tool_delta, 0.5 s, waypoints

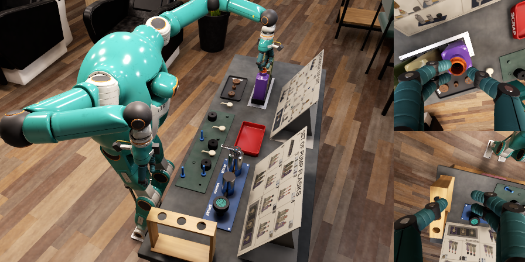R -147 774 629, 0 100 0, 5 0 100, 36, tips 0 -27 145, 12 26 147, -12 26 147. L 319 856 1359, 3 100 -5, -65 -2 -76, 23, tips 0 20 145, 12 -20 146, -12 -20 146. Base. Camera 1866, 0 69 73, 100 0 0

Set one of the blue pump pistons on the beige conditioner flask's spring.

R500500500500500500499t500500500i500500500m500500500 L502532484500500500501t500501500i500500500m500500501 B500500500
